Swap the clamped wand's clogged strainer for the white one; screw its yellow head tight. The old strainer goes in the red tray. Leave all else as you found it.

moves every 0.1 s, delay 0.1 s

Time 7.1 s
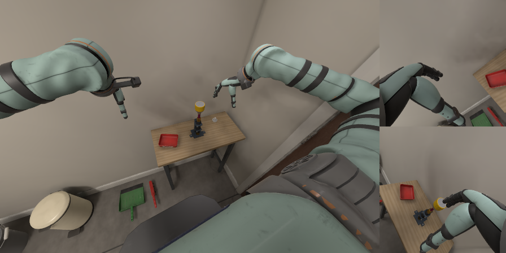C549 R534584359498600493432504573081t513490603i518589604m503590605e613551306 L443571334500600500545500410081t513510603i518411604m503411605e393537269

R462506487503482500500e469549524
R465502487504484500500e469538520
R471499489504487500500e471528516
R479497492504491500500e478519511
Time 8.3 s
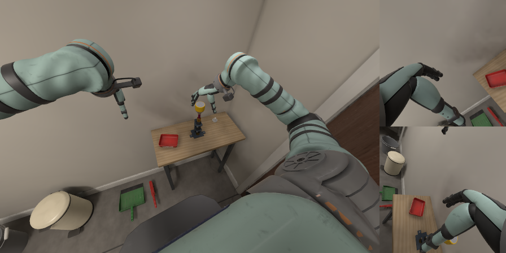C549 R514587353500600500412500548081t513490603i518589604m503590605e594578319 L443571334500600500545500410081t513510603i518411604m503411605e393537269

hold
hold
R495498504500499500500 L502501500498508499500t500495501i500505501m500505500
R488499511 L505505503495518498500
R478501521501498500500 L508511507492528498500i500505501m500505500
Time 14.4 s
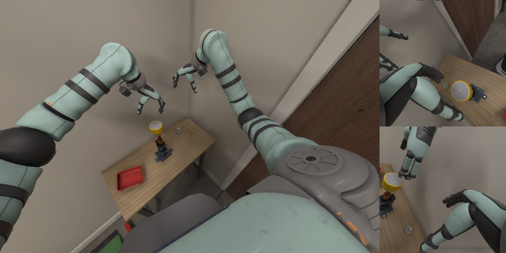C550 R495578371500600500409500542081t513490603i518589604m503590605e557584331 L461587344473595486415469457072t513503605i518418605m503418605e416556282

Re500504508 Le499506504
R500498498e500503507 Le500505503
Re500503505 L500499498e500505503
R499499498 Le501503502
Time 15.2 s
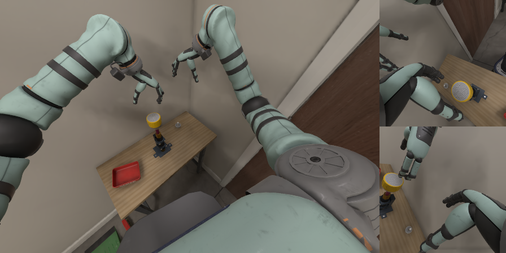C551 R496568369500600500409500542081t513490603i518589604m503590605e560576333 L463577341473595486415469457072t513503605i518418605m503418605e416550281

hold
L500505498500511500500t500498500i500502500m500502500
L501512498500524500500t500496501i500505501
L501523498500538500500t500499500i500501500
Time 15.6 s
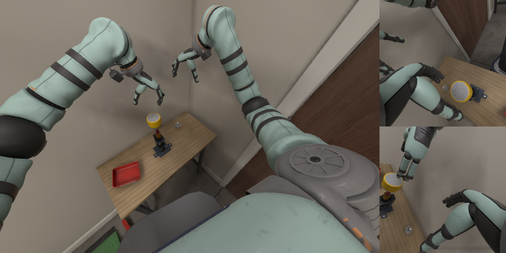C551 R496568369500600500409500542081t513490603i518589604m503590605e560577333 L463579341471595490410469468070t513502605i518420605m504419605e417551282

L501532497500550500500t500496500i500503500m500502500
L501536497500555500500t500490501i500507501m500504500
L500534497500556500500t500501500i500500501m500501500
L499527496501556500500t500504499i500497500m500499500
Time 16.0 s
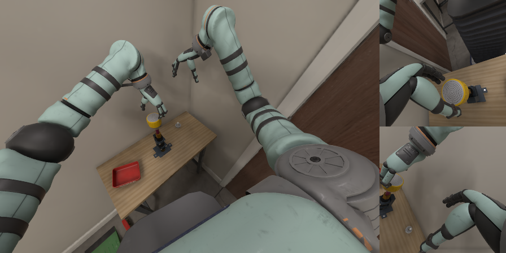C551 R496568369500600500409500542081t513490603i518589604m503590605e560577333 L463594342472595512413470539059t513496606i518425606m504423605e426559283

L498521496501556501500i500496499e520499504
L498514497501556501500e516490504
L497506498501555500500m500499500e512489504
L497501498500555500500e507487502
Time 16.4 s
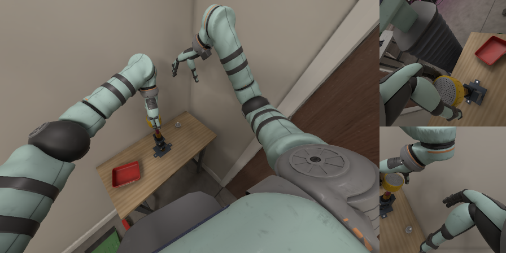C551 R496568369500600500409500542081t513490603i518589604m503590605e560576333 L463602342491595530473469591068t513501604i518421605m504421605e434559285

L497500498500556500500e502488502
L497498499500556500500e497489500
L497498499500555500500e493490500
L498499499500555500500
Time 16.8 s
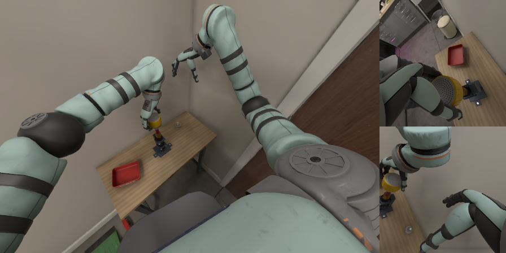C551 R496568369500600500409500542081t513490603i518589604m503590605e559576333 L463603342517595526552469580068t513501604i518420605m504420605e434553286

L498499499500554499500
L499498499500543499500
L499498500500530500500
L500498499501515500500
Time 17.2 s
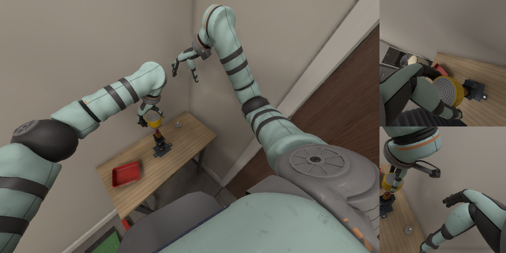C551 R496568369500600500409500542081t513490603i518589604m503590605e560576333 L463603342530595508592469526068t513501604i518420605m504420605e429557284

L500499498501504500500
hold
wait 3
L500498497
L500497496
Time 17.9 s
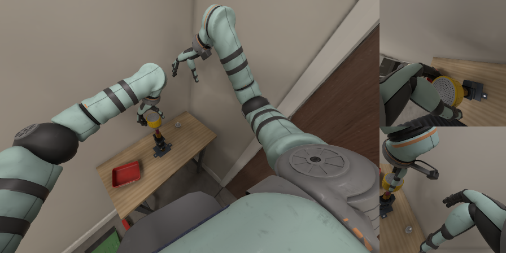C551 R496568369500600500409500542081t513490603i518589604m503590605e560576333 L463603342530595506593469518068t513501604i518420605m504420605e428559284

hold
L499498498
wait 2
Lt500495500i500505500m500505500
L499498498t500489500i500511500m500510500
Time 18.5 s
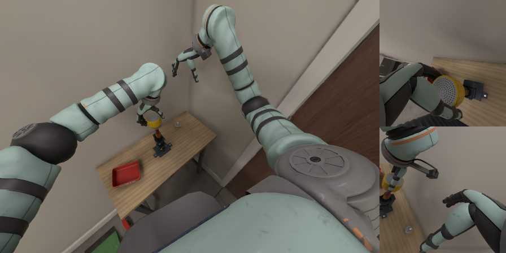C551 R496568369500600500409500542081t513490603i518589604m503590605e560576333 L463602341530595506593469518068t513501604i518420605m504420605e427559284

Lt500495500i500503500m500501500
Lt500484500i500509501m500503500
L499498498500498500500t501471497i499517499m500507499
L499498498500493500500t502464493i499524497m500511498
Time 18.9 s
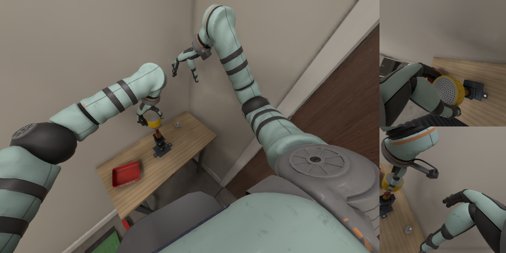C551 R496568369500600500409500542081t513490603i518589604m503590605e559576333 L463602341530595506593469518058t513496604i518425605m504425605e427559284

L499498497500473500500
L499498495500453499500t504464492i499526496m500512498
L500498495500444499500
L500498495501442499500t509464492
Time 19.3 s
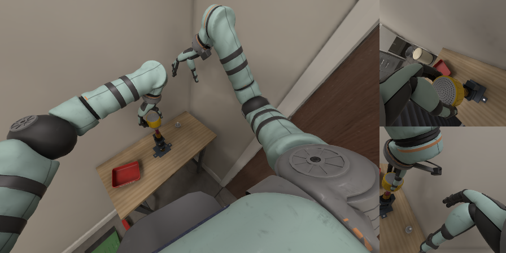C551 R496568369500600500409500542081t513490603i518589604m503590605e559576332 L463602341525595517580470552054t508493604i519427605m504427605e430553285

L500498495501441499500
L500498496501442498500
L500498497501442499500
L500498497501441499500
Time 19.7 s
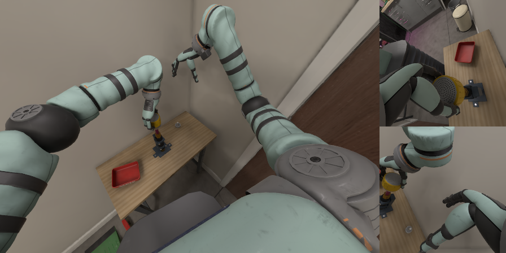C551 R496568368500600500409500542081t513490603i518589604m503590605e559576332 L463602341503595530511470595054t512494605i518427605m503428605e433548285

L500498497502442499500
L499498498502442500500e479496497
L499498498501442500500
L499498498501442501500e476490493
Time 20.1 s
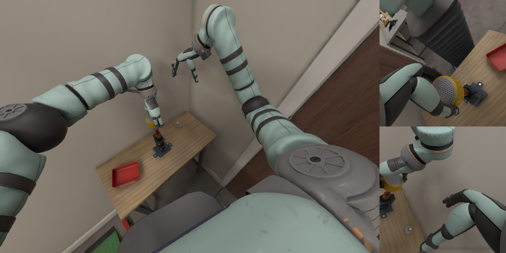C551 R496568368500600500409500542081t513490603i518589604m503590605e559576332 L463602341478595521433470568054t511494604i518427605m502428605e428547284

L499498499501442501500
L499498499502442501500t508465492i499524496
L499498498501443501500e484477492
L498498498501443501500t507467493i499525497m501511499
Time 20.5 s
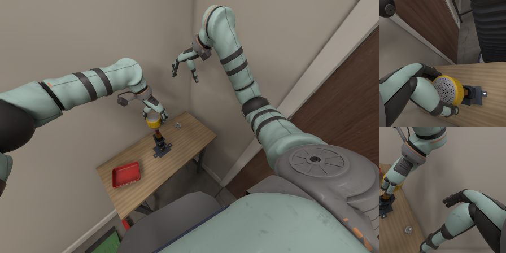C551 R496568368500600500409500542081t513490603i518589604m503590605e560576332 L463602341470595497405470492054t511493604i518426605m502427605e417542281

L498498498500442501500
L499499498500442501500t505471494i499523498m502511499e513463497
L499499497499443501500t504472495
L498499497499443501500t504473495m502510499
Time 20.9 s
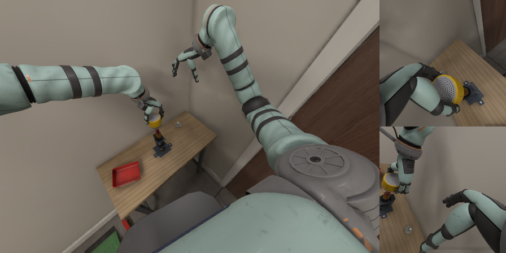C551 R497568368500600500409500542081t513490603i518589604m503590605e560576332 L463602341484595475446470421054t513492604i517425605m502426605e417527279

L498499497499442501500
L498499497499442501500e544477501
L498499497498442501500e538489502
L498498497498442501500t501472495i499524497e522504505
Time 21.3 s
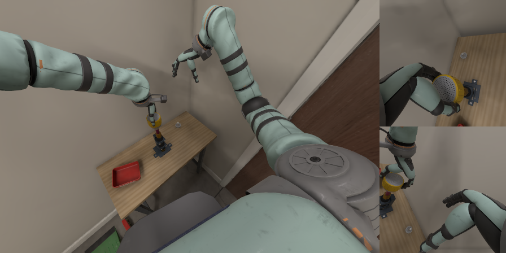C551 R496568369500600500409500542081t513490603i518589604m503590605e560577333 L463602341509595471526470408054t515492604i517425605m503426605e432513278

L498499497499442500500e505515507
L498499497499446500500e498521508
L498499497499467500500
L498499498499489499500
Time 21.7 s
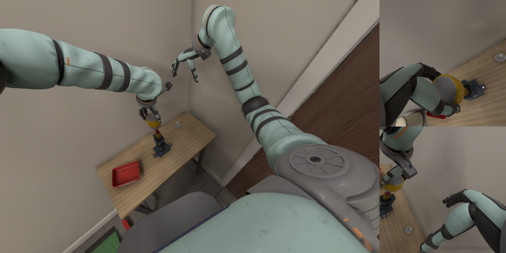C551 R496568369500600500409500542081t513490603i518589604m503590605e559576333 L463602341527595488586470460055t514493604i517425605m503427605e437516281

Lt501470495
hold
Lt500477497i500517499m501507499
Lt500492500i500506500m500502500e493507502
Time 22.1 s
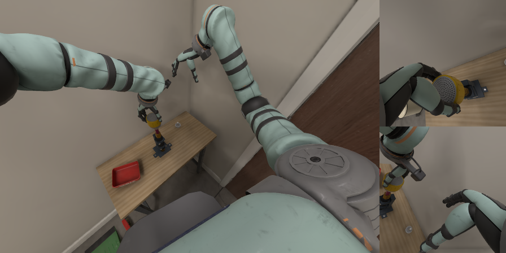C551 R496568369500600500409500542081t513490603i518589604m503590605e559576333 L463602341528595490590470468055t514494605i517426605m503427605e437517281

Lt500501500i500499500m500499500
Li499499500m500498500
Lt500501500i499498500m500498500
L499498498500502499500i500497500m500497500e495504501
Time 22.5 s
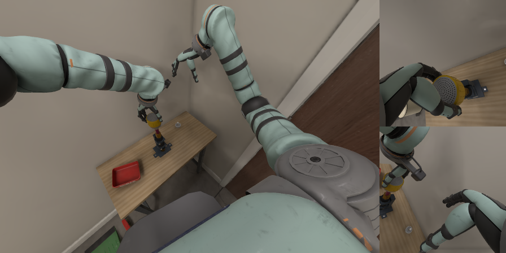C551 R496568369500600500409500542081t513490603i518589604m503590605e559576333 L463602341529595490590469468059t514497604i517424605m503426605e436518281

L500498499500507500500t500505500i500495500m500494500e491507501
L500499499500527500500t499505500m500496500
L500499499500547499500t498504500i500499500
L501498500500555499500t499500500i501502500m501500500
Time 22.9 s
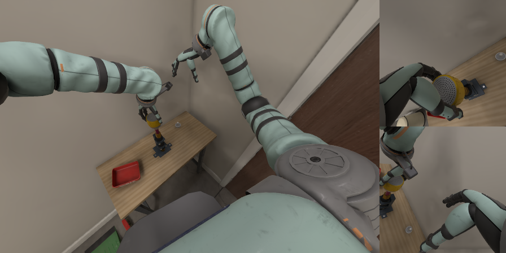C551 R496568369500600500409500542081t513490603i518589604m503590605e559576333 L463602341525595481576469443069t514502604i517419605m503421605e431520281

L502499500500557500500
L502499499500557499500t500498500
L502498499500557499500e475527497
L502498498500557500500
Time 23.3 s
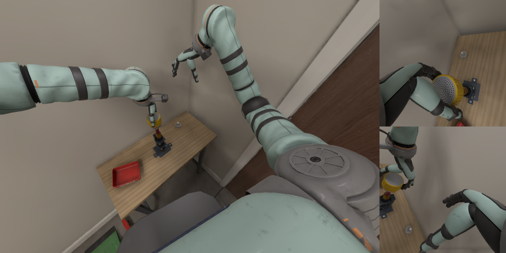C551 R496568369500600500409500542081t513490603i518589604m503590605e560576333 L463602341502595468505468405067t513501605i518421605m504421605e418528280

L502499497500557500500t499500500
L501499497500557499500
L500499497500557499500
L500499496500557500500
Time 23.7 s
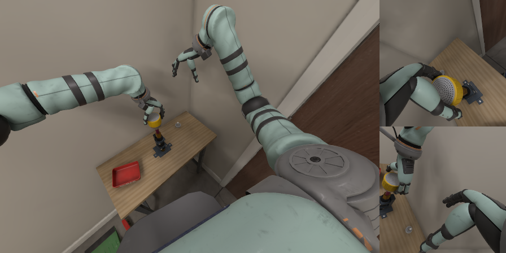C551 R496568369500600500409500542081t513490603i518589604m503590605e560576333 L463602341477595478430469435067t513500604i518421605m504421605e412541279

L501499496500557500500
L501499496500557500500
L500499496501557500500e525508509
L499499496501557500500
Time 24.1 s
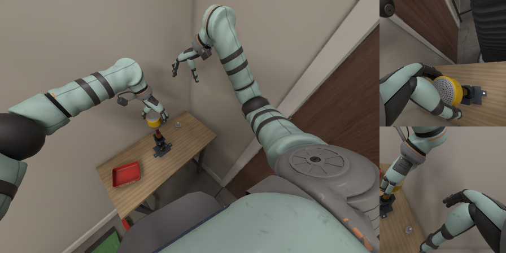C551 R496568369500600500409500542081t513490603i518589604m503590605e560576333 L463602341469595504406469513067t513500604i518421605m504421605e418550282

L498498496500557500500
L498498497500557501500
L498498497501557501500
L498499497501556501500
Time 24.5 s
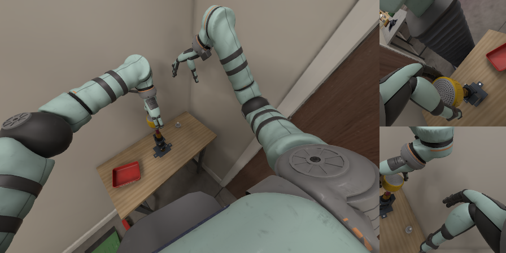C551 R496568369500600500409500542081t513490603i518589604m503590605e560577333 L463602341484595526450470581067t513500604i518422605m504421605e428552285

L497498498500556501500e515498502
L497498498500557501500
L497498499501557500500e500502500
L497498499501556500500e494499500
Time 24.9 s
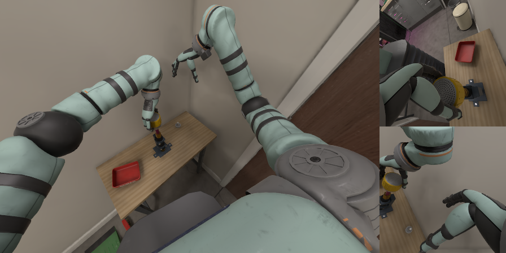C551 R496568369500600500409500542081t513490603i518589604m503590605e559576333 L463602341511595529530469590067t513500604i518422605m504421605e433553286

L497498500500556501500e491497498
L498499500500557500500
L499499500500553500500
L499498499500532500500
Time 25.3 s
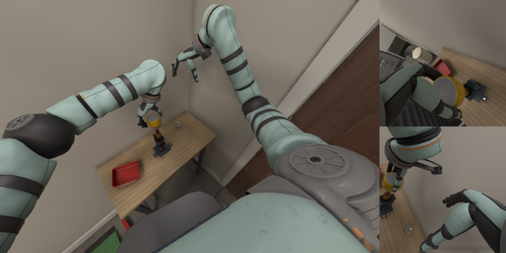C551 R496568369500600500409500542081t513490603i518589604m503590605e559576333 L463602341529595511589469535067t513500604i518422605m504421605e429553285

L499498498500510500500
hold
hold
L501498500501499500500t500495500i500507500m500505500
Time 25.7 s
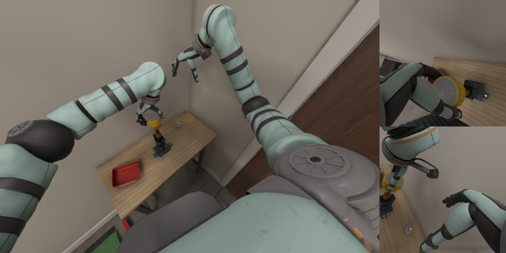C551 R496568369500600500409500542081t513490603i518589604m503590605e560576333 L463602341530595505594469518067t513500604i518422605m504421605e427557284

L502498500
L501499499501498500500t500495500i500506500m500505500
L501499498500493500500t500495500i500501500m500505500
L501498498500473499500t500493500i499506500m500502500
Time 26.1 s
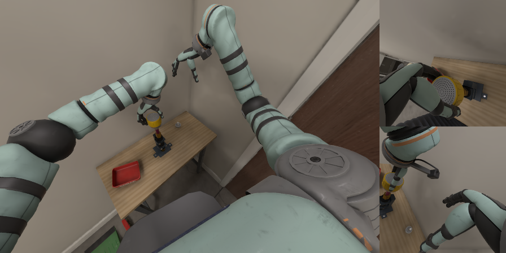C551 R496568369500600500409500542081t513490603i518589604m503590605e560576333 L463602342530595507593469520059t512497604i518425605m504425605e428557284

L502498497500453499500t502479499i499515500m500506500
L502498496500445500500t503467495i499524498m500511499
L502498497500443500500t503465493i499527497m500513498
L502498497501443499500t503466492i499528496m500514498
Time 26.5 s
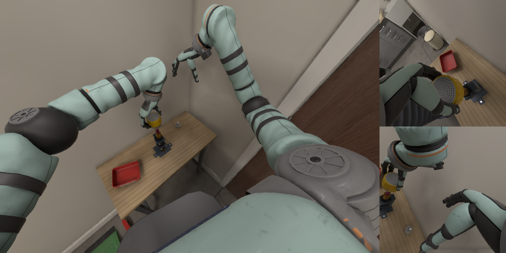C551 R496568369500600500409500542081t513490603i518589604m503590605e560576333 L464602341518595524558470576055t513493605i518425605m504426605e432550286

L502498497501443499500t502467493i499527496
L501499498501443499500t501469494i498526497m500513498
L502498498502443500500t501471495i498523498m500511499
L502498499502443500500t501474496i499521498m500510499
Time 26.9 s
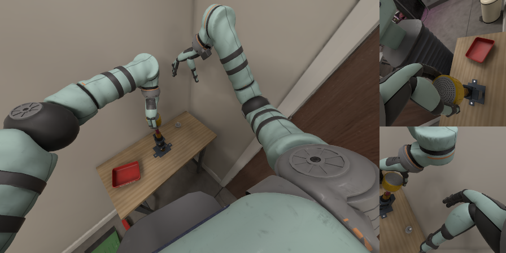C551 R496568368500600500409500542081t513490603i518589604m503590605e560576332 L464602341492595529478470593055t513493605i518426605m504427605e435547286

L502498499502444500500t501475496i499519498m500509499e479495496
L502499499502444500500t501476497
L501498500502444500500m500508499e474500494
L501498500501443500500i499518498
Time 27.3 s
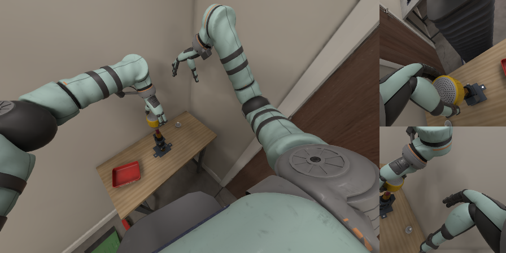C551 R497568368500600500409500542081t513490603i518589604m503590605e560576332 L464602341472595513414470542055t513495604i518427605m503427605e426545284

L500498500501443500500t501476497i499517498
L500498501501443501500i499517499e484479493
L500498501501444501500
L499498500500444501500
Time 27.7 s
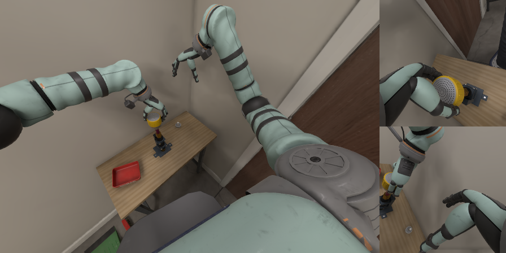C551 R497568369500600500409500542081t513490603i518589604m503590605e560576333 L464602342472595487413470461055t512495604i518427605m503427605e416541281

L499498500500443501500e508465498
L499498500500443501500
L499498499499443500500t503475497i499518498
L498499499499442500500e534470501
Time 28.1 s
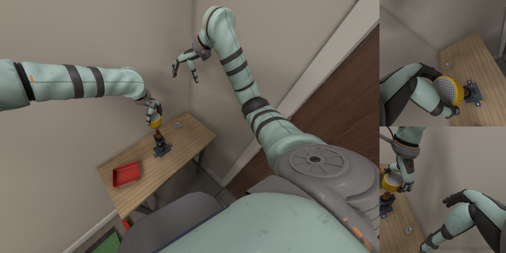C551 R496569369500600500409500542081t513490603i518589604m503590605e560577333 L464602342493595471474470408055t511494604i518427605m503427605e417527279

L498499498499442501500
L498498498499443501500
L499498497499443500500e532495504
L499498497499443500500e515511507
